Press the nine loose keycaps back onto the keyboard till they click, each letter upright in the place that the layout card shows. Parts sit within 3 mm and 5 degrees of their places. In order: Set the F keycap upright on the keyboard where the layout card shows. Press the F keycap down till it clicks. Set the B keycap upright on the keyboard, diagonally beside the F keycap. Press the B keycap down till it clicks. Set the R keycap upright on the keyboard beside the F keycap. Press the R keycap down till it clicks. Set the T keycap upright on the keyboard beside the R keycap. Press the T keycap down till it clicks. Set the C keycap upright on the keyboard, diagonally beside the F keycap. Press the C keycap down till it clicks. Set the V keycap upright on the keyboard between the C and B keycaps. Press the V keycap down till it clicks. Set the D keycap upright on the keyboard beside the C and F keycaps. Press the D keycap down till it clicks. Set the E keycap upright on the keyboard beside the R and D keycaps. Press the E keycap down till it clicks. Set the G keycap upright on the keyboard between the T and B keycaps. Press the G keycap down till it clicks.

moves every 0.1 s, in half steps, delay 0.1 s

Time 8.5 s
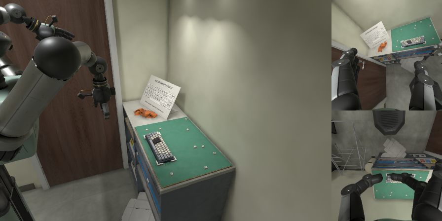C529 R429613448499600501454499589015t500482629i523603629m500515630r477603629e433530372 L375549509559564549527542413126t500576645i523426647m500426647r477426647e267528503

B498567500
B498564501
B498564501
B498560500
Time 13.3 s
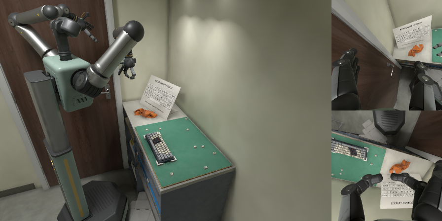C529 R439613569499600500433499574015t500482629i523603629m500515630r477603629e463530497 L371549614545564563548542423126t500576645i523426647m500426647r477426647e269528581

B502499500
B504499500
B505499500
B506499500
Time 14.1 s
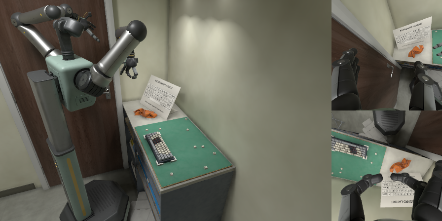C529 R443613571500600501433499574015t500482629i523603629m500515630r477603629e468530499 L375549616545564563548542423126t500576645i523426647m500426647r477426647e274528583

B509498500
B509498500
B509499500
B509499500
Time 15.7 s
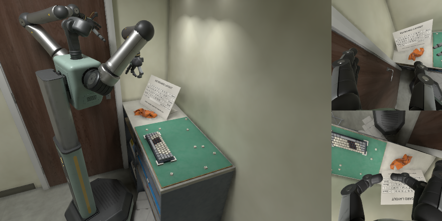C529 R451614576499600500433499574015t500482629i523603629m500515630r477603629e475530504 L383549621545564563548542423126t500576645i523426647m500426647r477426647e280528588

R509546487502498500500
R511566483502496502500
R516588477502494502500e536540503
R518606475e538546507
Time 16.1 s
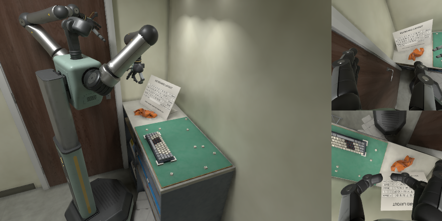C529 R453629573499600501431498572015t500482629i523603629m500515630r477603629e482537505 L383549621545564563548542423126t500576645i523426647m500426647r477426647e280528588

R518610475502496500500e539554509
R516612473502494500500e537558511
R516612473502494502500e535560511
R518608475502494502500
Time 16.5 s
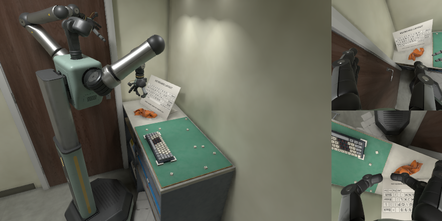C529 R457653569498600502428497570015t500482629i523603629m500515630r477603629e490549507 L383549621545564562548542423126t500576645i523426647m500426647r477426647e280528588

R518612473502494500500
R518608475502496500500
R518608475502496500500e525568508
R518612475502494500500e530592498
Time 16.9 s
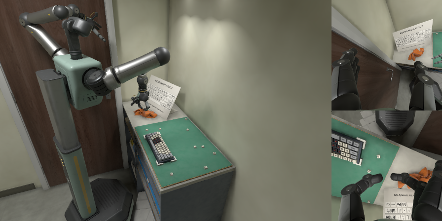C529 R462678564497600502426496567015t500482629i523603629m500515630r477603629e496565510 L383549621545564563548542423126t500576645i523426647m500426647r477426647e280528588

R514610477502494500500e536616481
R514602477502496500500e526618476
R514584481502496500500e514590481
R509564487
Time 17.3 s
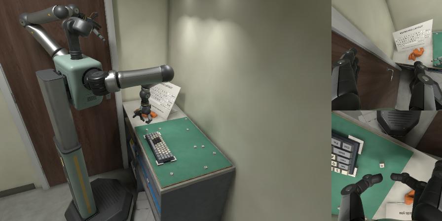C529 R465700560496600503424495564015t500482629i523603629m500515630r477603629e502588506 L383549621545564563548542423126t500576645i523426647m500426647r477426647e280528588

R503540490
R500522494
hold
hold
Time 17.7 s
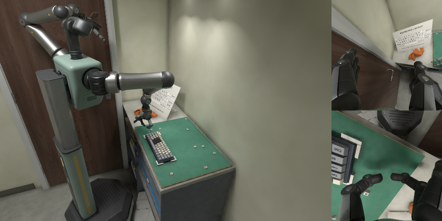C529 R466707559496600503423495564015t500482629i523603629m500515630r477603629e502593506 L383549621545564563548542423126t500576645i523426647m500426647r477426647e280528588

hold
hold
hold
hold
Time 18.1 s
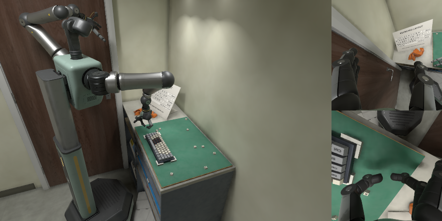C529 R466707559496600503423495564015t500482629i523603629m500515630r477603629e502593506 L383549621545564563548542423126t500576645i523426647m500426647r477426647e280528588

R502498504500494500500
R505496512500488500500
R508492525500478500500
R511490537500470500500
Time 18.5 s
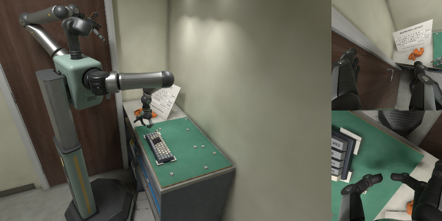C529 R467706562496600503418495557015t500482629i523603629m500515630r477603629e501592508 L383549621545564563548542423126t500576645i523426647m500426647r477426647e280528588

R516492547500462500500
R518494550500458500500
R516498545500462500500
R511504535500470500500
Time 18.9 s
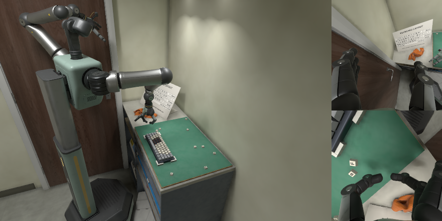C529 R470705573495600501405495530015t500482629i523603629m500515630r477603629e499590517 L383549621545564563548542423126t500576645i523426647m500426647r477426647e280528588

R507508517502482500500e492500519
R504510504e495498512
Re498502506
R500502498500500500500
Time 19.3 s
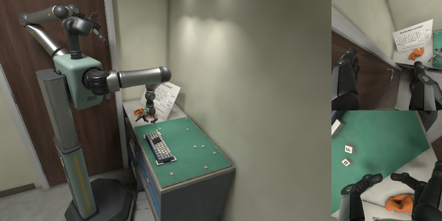C529 R471707576495600501403495522015t500482629i523603629m500515630r477603629e498590520 L383549621545564563548542423126t500576645i523426647m500426647r477426647e280528588

hold
hold
hold
R503490492500502500500
R509482485500506500500
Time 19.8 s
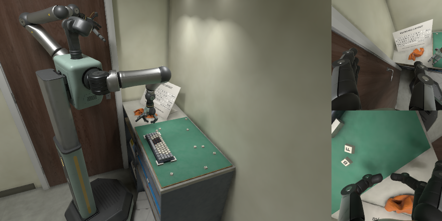C529 R471707576495600501403495522015t500482629i523603629m500515630r477603629e498590520 L383549621545564563548542423126t500576645i523426647m500426647r477426647e280528588

R520482472500512500500
R530486456500518500500e519504441
R543492441500524500500e522516420
R547500434500528500500
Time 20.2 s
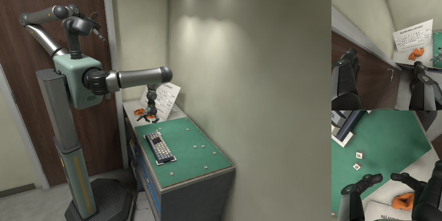C529 R477703569495600502406495533015t500482629i523603629m500515630r477603629e502590508 L383549621545564562548542423126t500576645i523426647m500426647r477426647e280528588

R543508441500526500500
R532514456500518500500
R518514475500510500500
R507512491500504500500
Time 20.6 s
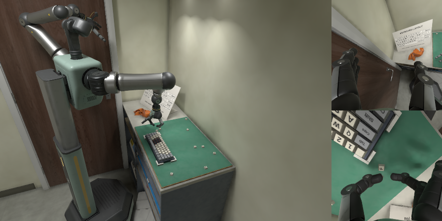C529 R486705558495600502413495548015t500482629i523603629m500515630r477603629e503592496 L383549621545564563548542423126t500576645i523426647m500426647r477426647e280528588

hold
hold
hold
hold
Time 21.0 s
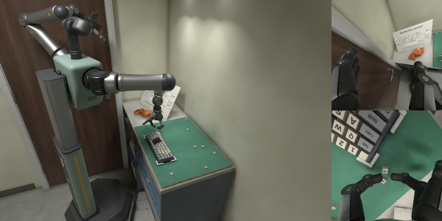C529 R486707557495600502413495549015t500482629i523603629m500515630r477603629e503593496 L383549621545564563548542423126t500576645i523426647m500426647r477426647e280528588

hold
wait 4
R498500500
hold
hold
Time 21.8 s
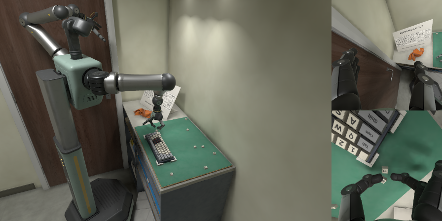C529 R486707558495600502413495549015t500482629i523603629m500515630r477603629e503593497 L383549621545564563548542423126t500576645i523426647m500426647r477426647e280528588

hold
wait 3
R500502496500508500500
R500504496500514500500
R500510498500516500500
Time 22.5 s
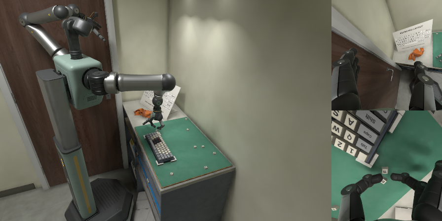C529 R486707557495600502416495554015t500482629i523603629m500515630r477603629e503594496 L383549621545564563548542423126t500576645i523426647m500426647r477426647e280528588

R502514498502516498500
R500516498502512498500
R498516496500506500500
R500512498
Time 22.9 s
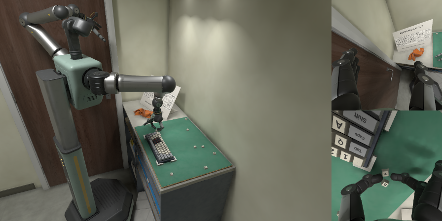C529 R486711557496600503421495561015t500482629i523603629m500515630r477603629e503596496 L383549621545564563548542423126t500576645i523426647m500426647r477426647e280528588

R500508498
R498504498
R498502498t500502500m500499500
R500500500t500505500m500495500
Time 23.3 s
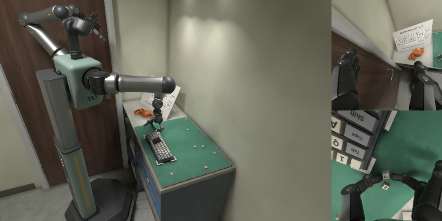C529 R486712557496600503421495561015t500482629i523603629m500515630r477603629e503597496 L383549621545564563548542423126t500576645i523426647m500426647r477426647e280528588

hold
Rt500504500m500495500
Rt500499500m500499500
Rt500501499i500498502m500497498r500498502
Ri500495504r500495504
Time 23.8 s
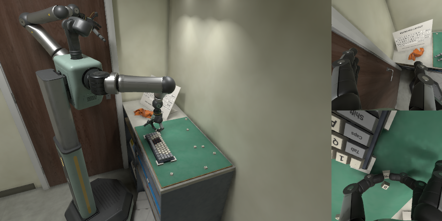C529 R487712557496600503421495561009t500485629i523602630m500512631r477602630e503597497 L383549621545564563548542423126t500576645i523426647m500426647r477426647e280528588

Ri500494505m500496498r500494505
Rt500502499
R500496498i500495504r500495504
Ri500495504r500495504
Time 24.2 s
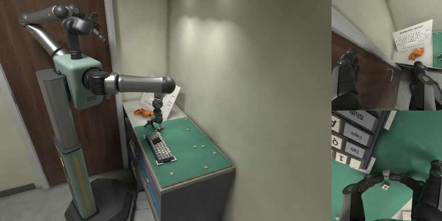C529 R487712557496600503421495561009t500485629i523596634m500512631r477596634e503597497 L383549621545564563548542423126t500576645i523426647m500426647r477426647e280528588

R500496500
R498494498
R498490498
R498484496500498500500
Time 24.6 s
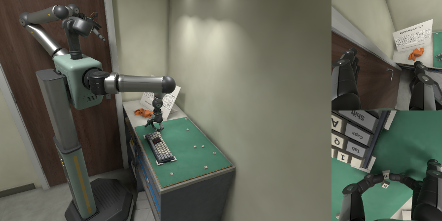C529 R487711558496600503421495561009t500485629i523593637m500512631r477593637e503596496 L383549621545564563548542423126t500576645i523426647m500426647r477426647e280528588

R499476492500496500500e502480496
R500466476500484500500
R500458456500470500500
R497458432500454502500e500486426
